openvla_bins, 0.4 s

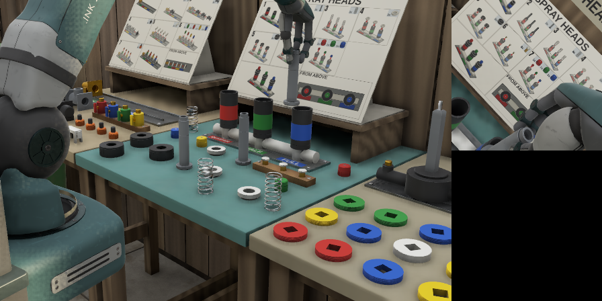R 145 -199 1154, -2 95 31, 65 -23 73, 12, tips 15 32 124, 24 59 126, 6 59 125. Base. Camera 413, 1 -95 -32

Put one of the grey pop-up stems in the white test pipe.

144 129 134 127 131 129 0 128 128 128 128 128 128 128 128 128 128 128 128
